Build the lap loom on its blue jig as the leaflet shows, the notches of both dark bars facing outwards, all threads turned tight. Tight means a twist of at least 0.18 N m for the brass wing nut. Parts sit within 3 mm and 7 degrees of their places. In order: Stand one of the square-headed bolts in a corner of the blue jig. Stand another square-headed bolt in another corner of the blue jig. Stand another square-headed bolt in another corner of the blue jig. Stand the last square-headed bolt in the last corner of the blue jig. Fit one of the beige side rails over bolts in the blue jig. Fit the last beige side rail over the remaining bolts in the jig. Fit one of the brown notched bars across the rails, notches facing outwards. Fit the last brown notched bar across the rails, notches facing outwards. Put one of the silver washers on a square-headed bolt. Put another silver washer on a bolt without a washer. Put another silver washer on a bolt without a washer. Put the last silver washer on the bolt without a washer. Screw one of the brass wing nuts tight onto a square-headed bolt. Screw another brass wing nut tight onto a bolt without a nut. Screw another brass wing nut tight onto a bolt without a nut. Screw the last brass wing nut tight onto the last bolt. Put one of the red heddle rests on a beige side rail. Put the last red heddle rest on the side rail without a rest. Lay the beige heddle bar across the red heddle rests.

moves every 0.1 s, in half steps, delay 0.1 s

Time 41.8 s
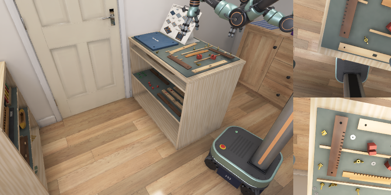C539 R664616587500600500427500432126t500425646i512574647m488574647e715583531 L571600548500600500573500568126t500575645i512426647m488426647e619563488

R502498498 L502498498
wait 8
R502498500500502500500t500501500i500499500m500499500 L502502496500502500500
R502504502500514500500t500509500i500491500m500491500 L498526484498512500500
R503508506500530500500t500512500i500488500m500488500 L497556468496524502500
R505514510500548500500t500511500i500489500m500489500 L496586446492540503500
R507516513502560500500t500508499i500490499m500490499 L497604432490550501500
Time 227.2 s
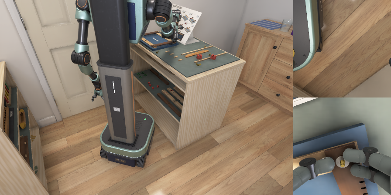C539 R561662660500600500528500404014t500482630i512509629m488518631e539615584 L395765559494600501404494528126t500575645i512426647m488426647e391637520

R500468498t500501500m500498500
R500464498i500505501
R500466498
R500476498m500499499
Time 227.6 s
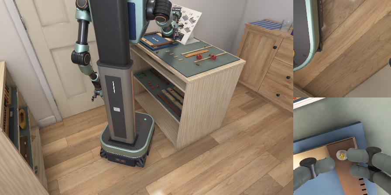C539 R561656660500600500528500404015t500483630i512514630m488517631e540614585 L395765559494600501404494528126t500575645i512426647m488426647e391637520

hold
hold
hold
R518498482500488500500t500495500i500506500m500505500
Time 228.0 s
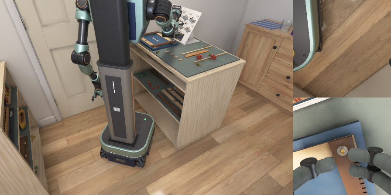C539 R561653660500600500528500404015t500483630i512515630m488516630e540613585 L395765559494600501404494528126t500575645i512426647m488426647e391637520

R538498464500474500500
R561500445500460500500
R571500434500452500500
R575500428500448500500m500501500
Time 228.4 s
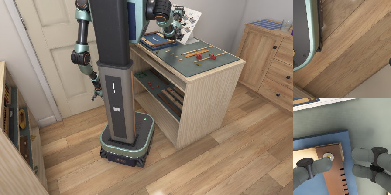C539 R568653654500600500543500410024t500479630i512520631m488520630e544617581 L395765559494600501404494528126t500575645i512426647m488426647e391637520

R576500423500446500500
R572500424500446500500
R570498424498448500500
R570500420498446500500
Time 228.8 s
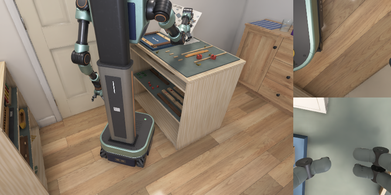C539 R583654639500600501573500432026t500478630i512521631m488521630e557622568 L395765559494600501404494528126t500575645i512426647m488426647e391637520

R568500418500446500500
R567500416500446500500
R563498417500446500500
R561498415498446500500
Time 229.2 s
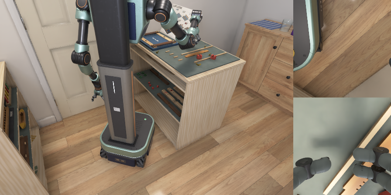C539 R597654623500600500593500464026t500478630i512521631m488521630e570622552 L395765559494600501404494528126t500575645i512426647m488426647e391637520

R557500415498446500500
R556500418500446500500
R550500420500450500500
R541498431500458500500
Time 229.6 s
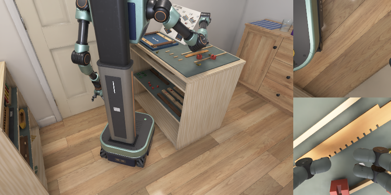C539 R609654606500600500600500502026t500478630i512521631m488521630e583615533 L395765559494600501404494528126t500575645i512426647m488426647e391637521

R530498446500466500500
R517496470500480502500
R507496487500492500500
R500498498
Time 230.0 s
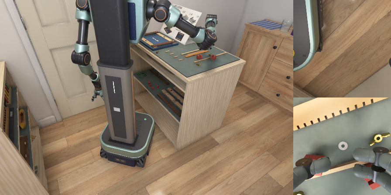C539 R616654594500600500597500526026t500478630i512521631m488521630e591605520 L395765559494600501404494528126t500575645i512426647m488426647e391637521

R498498498500500500500
R498498498
hold
R498502500t500501500
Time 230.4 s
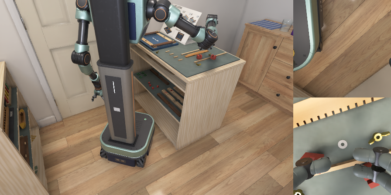C539 R616654594500600500596500527026t500478630i512521631m488521630e591604519 L395765559494600501404494528126t500575645i512426647m488426647e391637521

R498520498t500503498i500498499m500498499
R498540496t500502500i500498500m500498500
R498554496t500503498i500498499m500498499
R500558498t500505498i500496499m500496499
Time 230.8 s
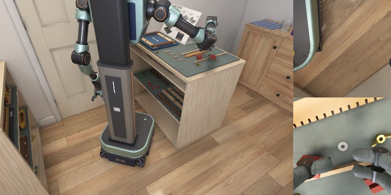C539 R616659594500600500596500527023t500480629i512520630m488520630e590606519 L395765559494600501404494528126t500575645i512426647m488426647e391637521

R498550498t500499500i500500501m500500501
R498536498
R498520498t500497502i500501501
Rm500501500
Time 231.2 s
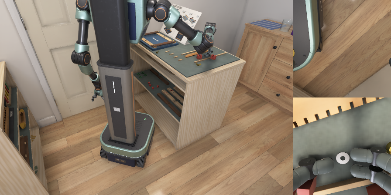C539 R616669594500600500596500527020t500481628i512518631m488518631e586612520 L395765559494600501404494528126t500575645i512426647m488426647e391637521

hold
Ri500501500
Rt500505500i500496500m500496500
hold
Ri500495500m500495500
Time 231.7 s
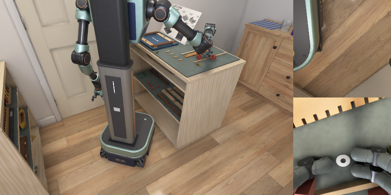C539 R616670594500600500596500527021t500480629i512518630m488518630e586612520 L395765559494600501404494528126t500575645i512426647m488426647e391637521

Rt500503500i500495500m500495500
R498498500t500503500
Ri500495500m500496500
Rt500503500i500495500m500495500
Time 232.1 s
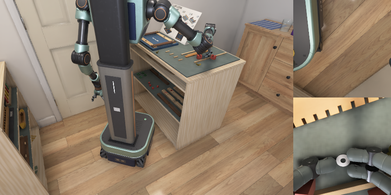C539 R616670594500600500596500527011t500485629i512513630m488513630e586612520 L395765559494600501404494528126t500575645i512426647m488426647e391637521

Rt500503500
Rt500500499i500501500m500500499
R498500498t500502498i500499499m500499499
Ri500498498m500498498
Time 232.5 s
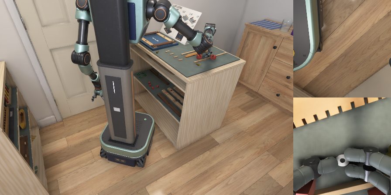C539 R616670594500600500596500527008t500486629i512511631m488511631e586612520 L395765559494600501404494528126t500575645i512426647m488426647e391637521

Rt500503499
Rm500497499
hold
hold
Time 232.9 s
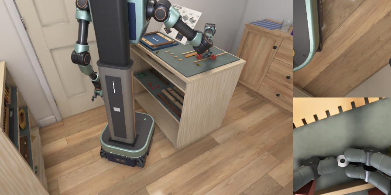C539 R616670594500600500596500527008t500486629i512511630m488511630e586612520 L395765559494600501404494528126t500575645i512426647m488426647e391637521

R500492498
R500486498
R498480500500500498500
R498478500
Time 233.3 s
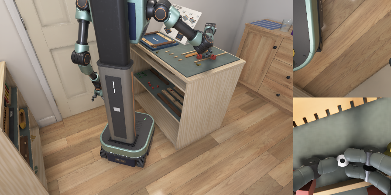C539 R617668593500600500596500527007t500486630i512511630m488511630e586611520 L395765559494600501404494528126t500575645i512426647m488426647e391637521

R498476500
R498476500
R498484498
hold
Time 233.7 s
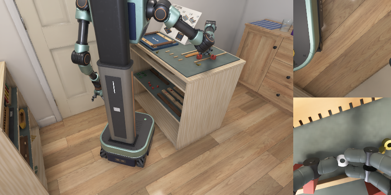C539 R616664594500600500596500527007t500486630i512511630m488511630e588610520 L395765559494600501404494528126t500575645i512426647m488426647e391637521

hold
R498498500
R498492500
R498470500
R497446506
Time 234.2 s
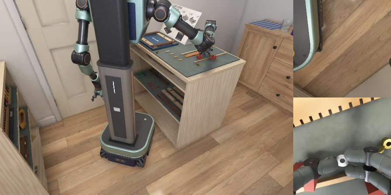C539 R616664593500600500596500527007t500486630i512511630m488511630e588609519 L395765559494600501404494528126t500575645i512426647m488426647e391637521

R484442536
R469456570
R456476595
R448490600
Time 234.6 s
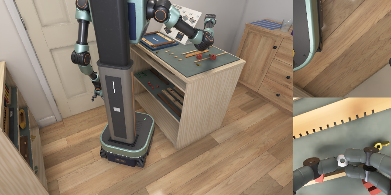C539 R614654600500600500596500527007t500486630i512511630m488511630e587611528 L395765559494600501404494528126t500575645i512426647m488426647e391637521

R440496599
R436496595
R431496592
R429498590
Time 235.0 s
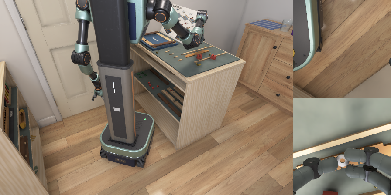C539 R603653621500600500596500527007t500486630i512511630m488511630e573619552 L395765559494600501404494528126t500575645i512426647m488426647e391637521

R425498587
R422498583
R418498579
R416498575
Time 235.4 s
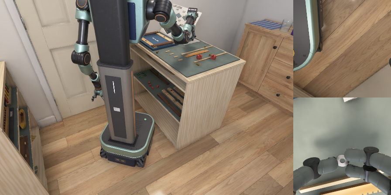C539 R588653640500600499596500527007t500486630i512511630m488511630e559619570 L395765559494600501404494528126t500575645i512426647m488426647e391637520

R413498568
R416496561502498500500
R425496552
R442498536
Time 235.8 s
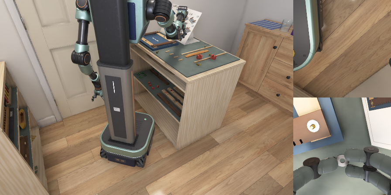C539 R570653655500600500596500527007t500486630i512511630m488511630e546615582 L395765559494600501404494528126t500575645i512426647m488426647e391637520

R464498520
hold
R500498498
R502500498
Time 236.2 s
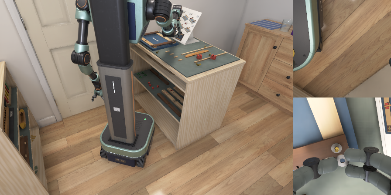C539 R562653660501600500596499528007t500486630i512511630m488511630e541612586 L395765559494600501404494528126t500575645i512426647m488426647e391637520

hold
hold
B500500501
Rt500504498i500498500 B500500507
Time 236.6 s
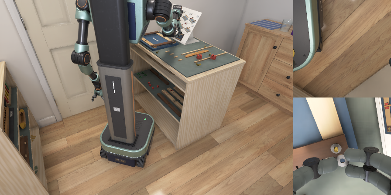C539 R563653660500600500596500528007t500486630i512511630m488511630e541612586 L395765559494600501404494528126t500575645i512426647m488426647e391637520

B500500520
B501499535
B502499550
B502499561
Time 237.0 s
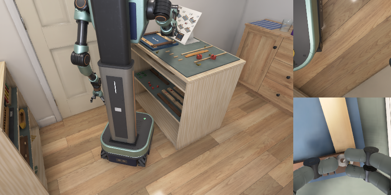C539 R553653667500600500594500534007t500487630i512511631m488511631e538612590 L393765555494600501403494522126t500575645i512426647m488426647e392637517

B502499570
B501499574
B502499578
B502499576
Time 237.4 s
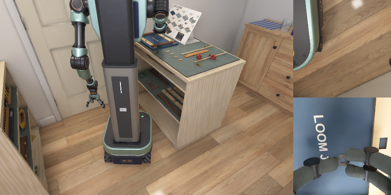C539 R523653683500600500585500552007t500487630i512511631m488511631e524612604 L388765542494600499400494502126t500575645i512426647m488426647e394637505

B502498574
B501499564
B501499555
B501499541
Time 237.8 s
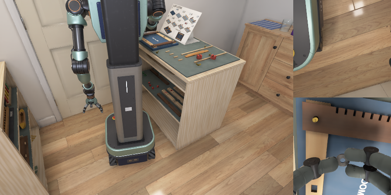C539 R490653694500600500573500568007t500487630i512511631m488511631e506612616 L386765528494600498402494482126t500575645i512426647m488426647e400637493

B501499527
B500500513
hold
hold
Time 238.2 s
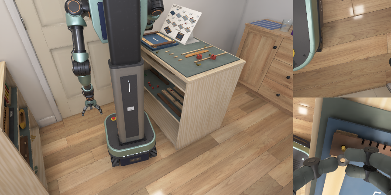C539 R478653696500600500568500573007t500487630i512511631m488511631e498612620 L386765523494600498403494475126t500575645i512426647m488426647e403637488

hold
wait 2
R500500498
R500504500
R498508500
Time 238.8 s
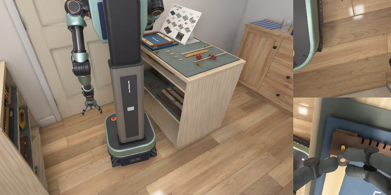C539 R479653695500600500568500573007t500487630i512511631m488511631e498612620 L386765523494600498403494475126t500575645i512426647m488426647e403637488

R498510502
R498508500
R498510500
R498510500
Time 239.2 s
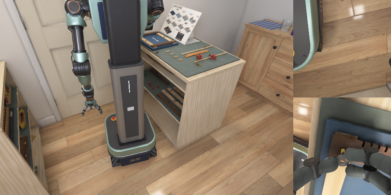C539 R478655696500600500568500573007t500487630i512511631m488511631e498612620 L386765523494600498403494475126t500575645i512426647m488426647e403637488

R498510502
R500508502
R500508500
R502504498
